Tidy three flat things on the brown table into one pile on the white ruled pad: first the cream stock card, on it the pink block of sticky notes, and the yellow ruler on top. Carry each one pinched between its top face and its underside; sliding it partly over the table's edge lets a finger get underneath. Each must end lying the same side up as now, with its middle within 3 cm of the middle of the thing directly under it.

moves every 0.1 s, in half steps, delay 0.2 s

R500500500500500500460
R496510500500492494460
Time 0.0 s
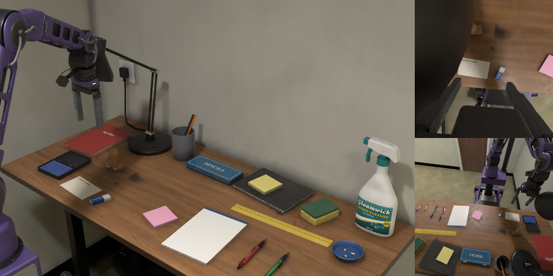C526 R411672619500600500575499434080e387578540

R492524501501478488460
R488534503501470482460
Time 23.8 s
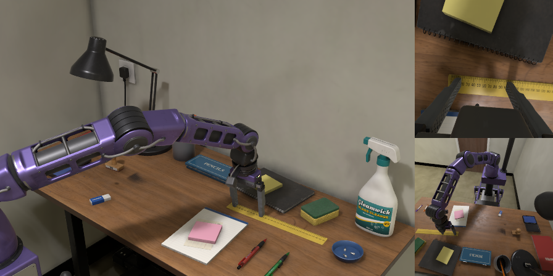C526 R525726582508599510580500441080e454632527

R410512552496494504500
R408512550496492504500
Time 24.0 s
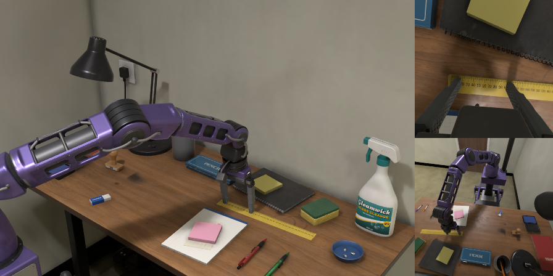C526 R519726586507599509581499442080e453629528

R404512547496490504500
R405512543496486504500
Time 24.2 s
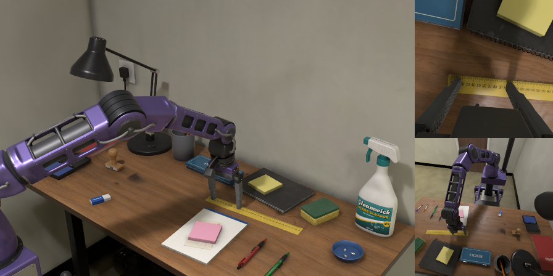C526 R507726593506600508583499444080e449623533

R403512537496480504500
R398512531496476504500e479476517
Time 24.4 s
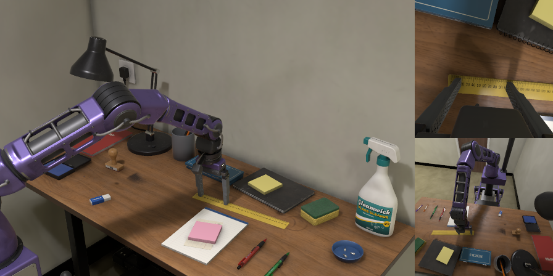C526 R498726598505600507585499448080e446620535

R396512523494472504500
R399512511494466504500
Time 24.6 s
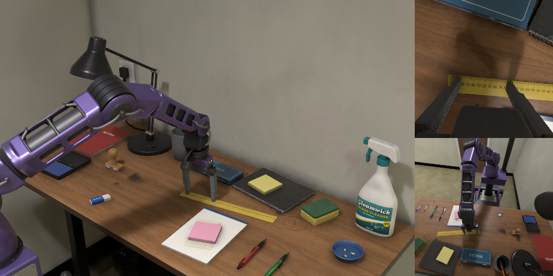C526 R488726602504600506589499455080e443616537

R400512501494464504500
R402510491494464504500
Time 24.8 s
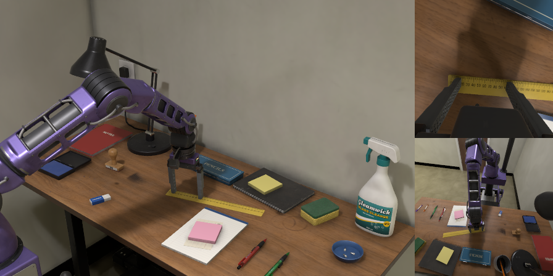C526 R477726603502600504594499466080e440613538

R405510481494462504500
R408510470496462502500
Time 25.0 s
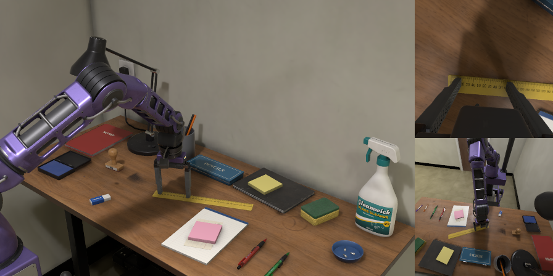C526 R467726603501600502598500479080e437609539

R406510461496464502500
R409510452498466502500
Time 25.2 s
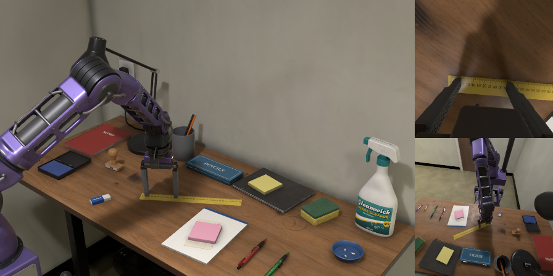C526 R458726601501600501600499492080e435605538

R412510444498468502500
R414510436498474502500e477464480
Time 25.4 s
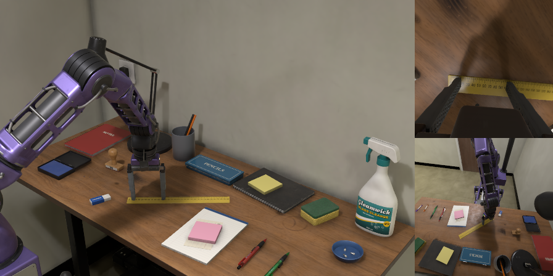C526 R448726596500600501600500504080e432600536

R416510434498478502500e475466482
R423510432498484502500e471466486
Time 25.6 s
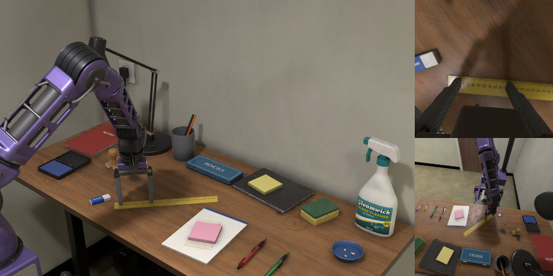C526 R440726590500600501599500514080e429596534

R428510435498490502500e469470490
R438510442498494502500e470474494
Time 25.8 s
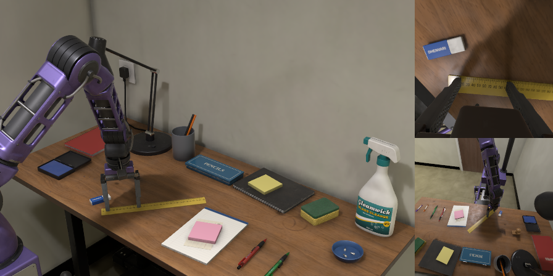C526 R433726585500600501598500519080e427594533

R451510454e478482498
R470510472e488492501
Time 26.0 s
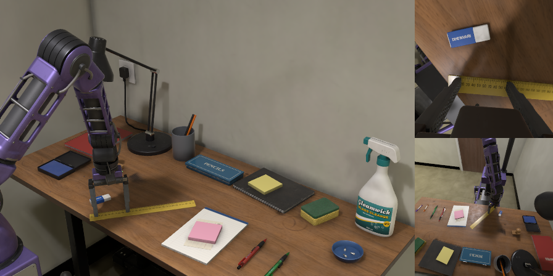C526 R425726578500600501597500522080e421588531

Re500500504
hold
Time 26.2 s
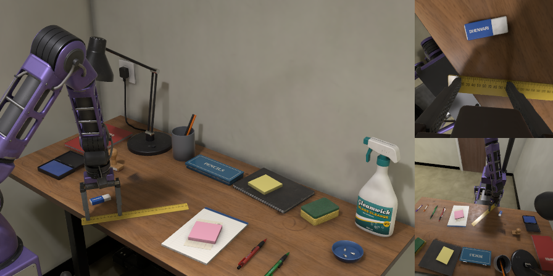C526 R422726575500600500597500523080e419587531

hold
R496494496501500492500
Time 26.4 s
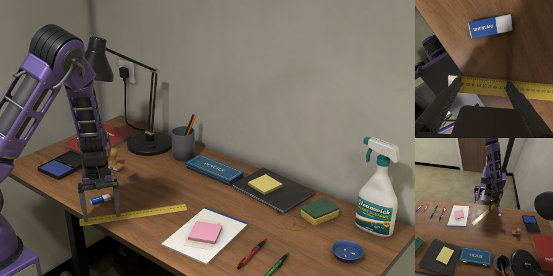C526 R421726575500600500597500523080e419587531

R496478494503500480460
R488476495506504472500
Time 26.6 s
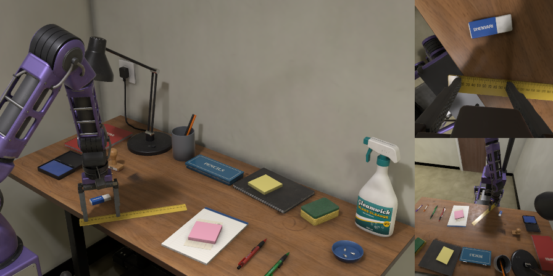C526 R421726574502600500597498523080e417586531

R481482491506508468500e395468533
R473486490506510466500e397478533
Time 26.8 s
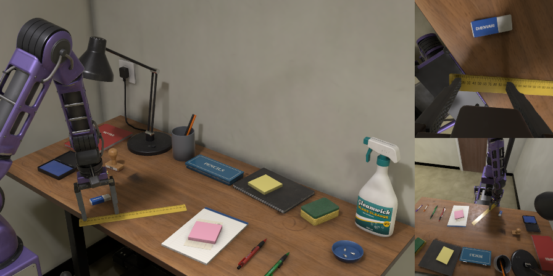C526 R420723574512599503597487522066e407581534

R473486490506510464500e408488530
R472488492506508464500e420498530
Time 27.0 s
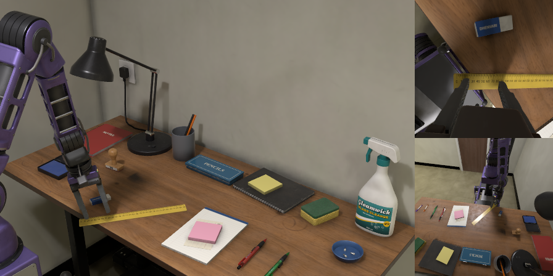C526 R417722573525597504595475518039e396579537

R474488494506508464500e428504531
R474490492506506464500
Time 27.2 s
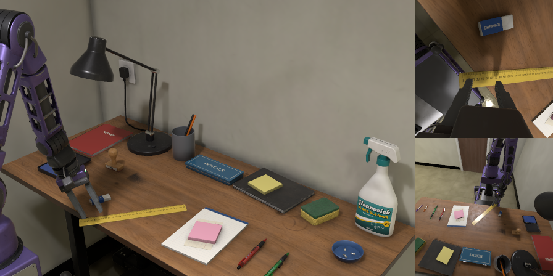C526 R414720572537593505591462515040e387578540

R474490492504504464500
R476492492505502462500
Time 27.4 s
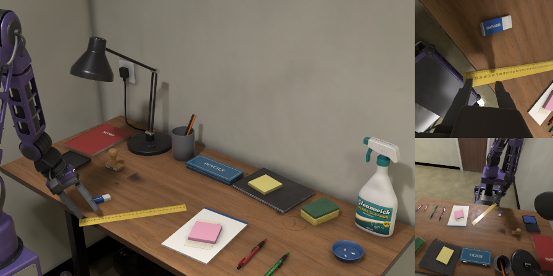C526 R412719571549587507586450512040e381579544

R478496494505502462500
R482500495504500464500
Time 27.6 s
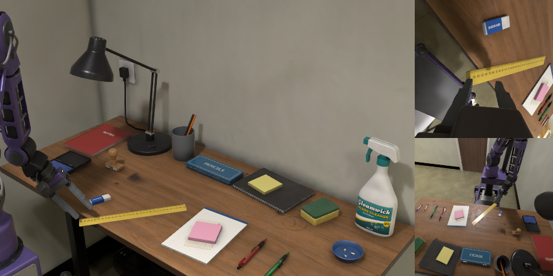C526 R409718570561579508578439510040e375582549

R486504495504500464500
R488506497504498464500
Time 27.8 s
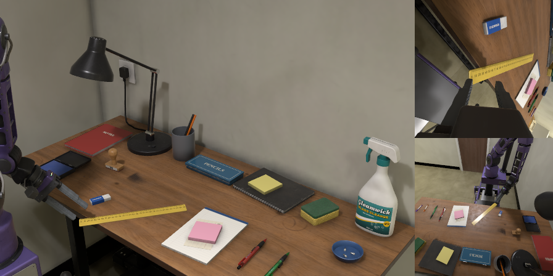C526 R407718570571570509569428509040e370586555

R488508497506498464483
R488508495506496464500
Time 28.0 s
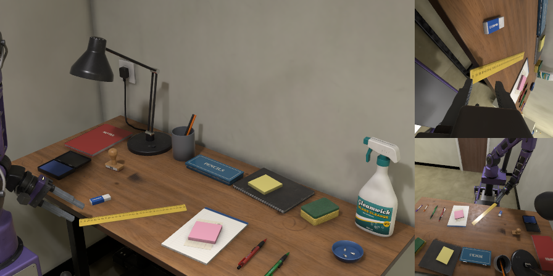C526 R406719570580559510559420508040e363593562

R488510497504496464500
R492512497504496464500
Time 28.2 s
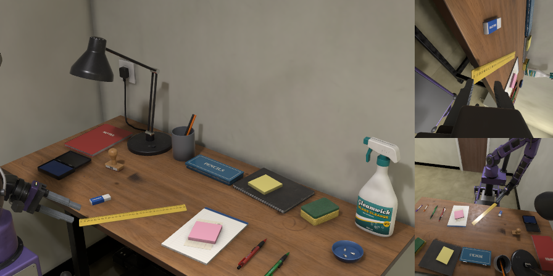C526 R405719569585551512550414507028e360597565

R494516498506496464500
R496520498506496464500
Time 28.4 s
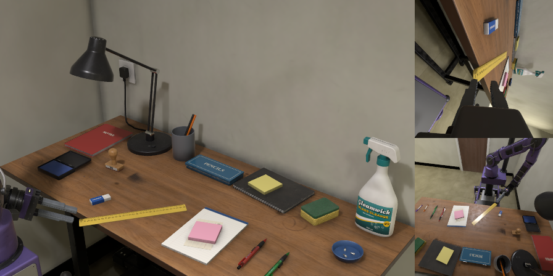C526 R403721569592536515535407506023e349611572

R500522500506494464500
R518520505506492468500
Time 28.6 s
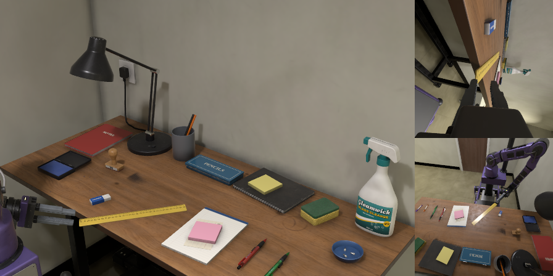C526 R403723569596523517522403504023e342622576

R537514511506492474500
R549508511503496482500
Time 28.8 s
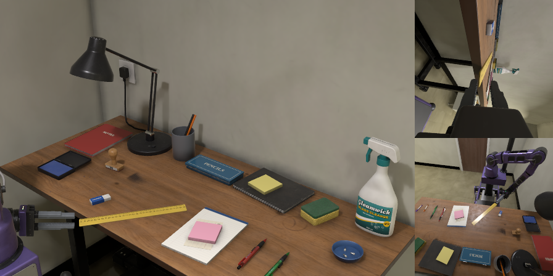C526 R404725569597510520510401502023e337633578

R547504511503498490500
R530502508502498496500
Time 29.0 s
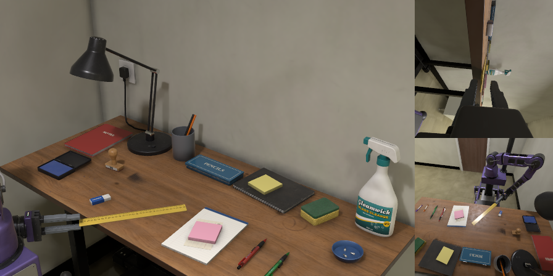C526 R410726570598502522502400501023e337640579

hold
R500500500500500500500
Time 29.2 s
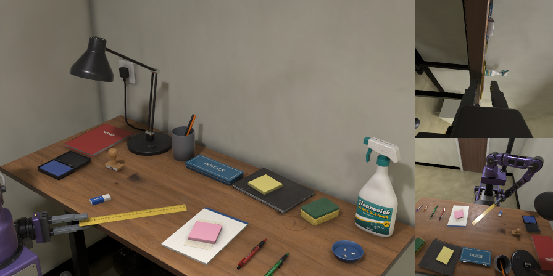C526 R413726571597500523500400500023e338642580

hold
R500500500500500500477
hold
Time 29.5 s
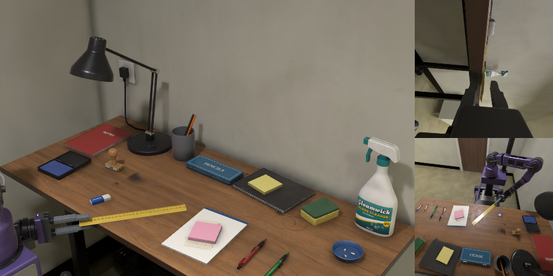C526 R413726571597500523500400500023e338642580

hold
hold
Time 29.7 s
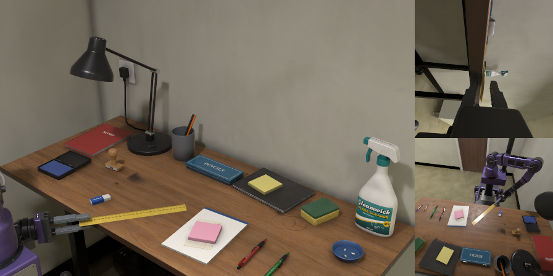C526 R413726571597500523500400500007e338642580

R500496500
R500480498
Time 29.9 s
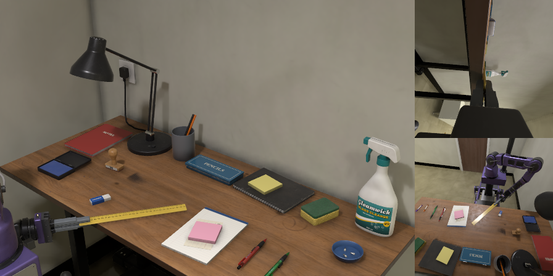C526 R413726571597500523500400500002e338642580

R504462496
R529454492
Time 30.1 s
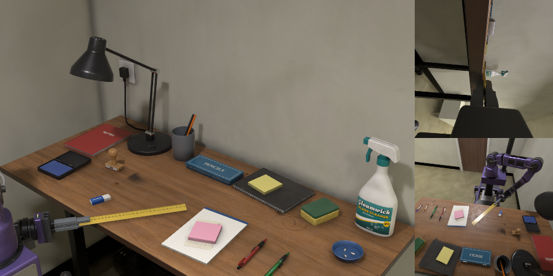C526 R413726571597500523500400500002e338641580

R557456486500500500500
R580464477500500502500
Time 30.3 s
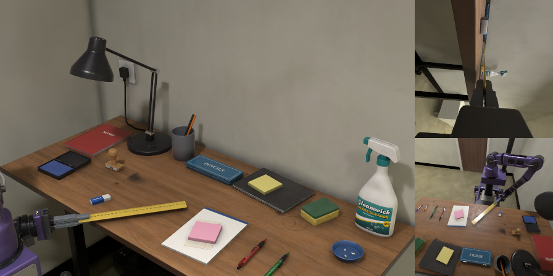C526 R414721571597501523501400500002e339636579

R592472468
R595484463498500504500
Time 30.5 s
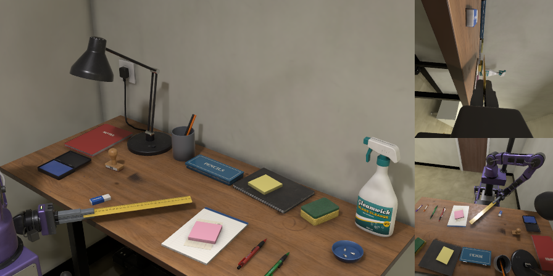C526 R422716569597501523501400500002e343633580

R595490459
R595496455
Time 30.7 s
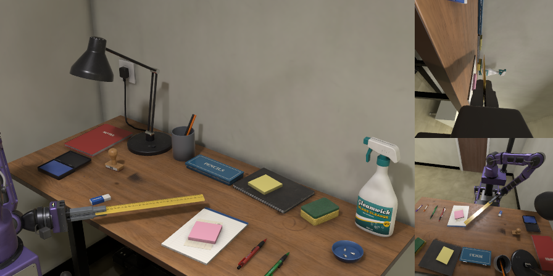C526 R432714565597502523502400500002e349634582

R593502454500500502500
R589508454500500504500
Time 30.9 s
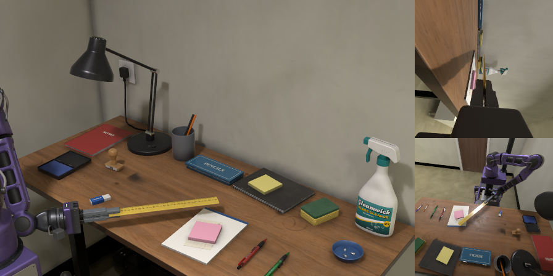C526 R442713560597503523503400501002e355637584

R581512456
R567516461500502502500
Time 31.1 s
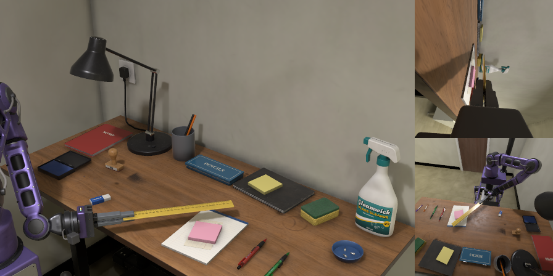C526 R452714555597504523504400501002e363642586

R550520469
R534524476500500502500
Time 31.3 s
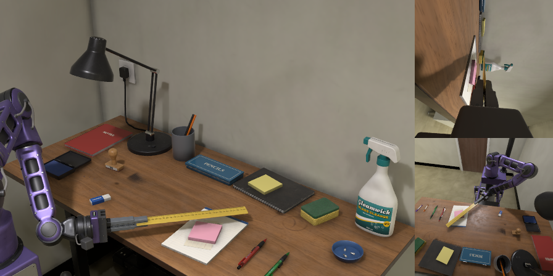C526 R461715550597505523505400501002e370648587

R519522483
R509512491
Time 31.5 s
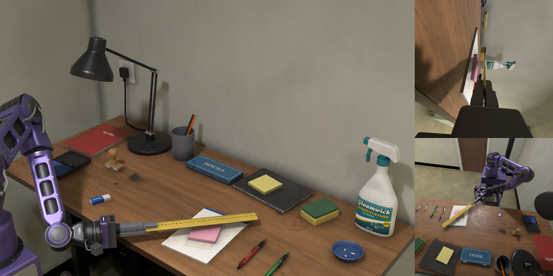C526 R465717548597506522506400501002e373650588

hold
hold
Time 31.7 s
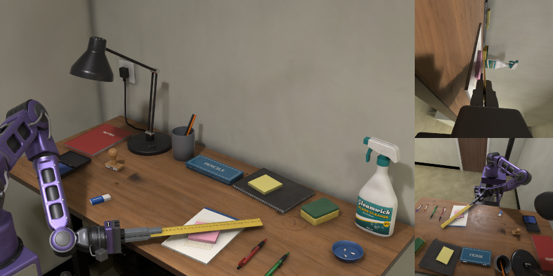C526 R467720546597507523507400501002e376654588

hold
R500500500500500500516
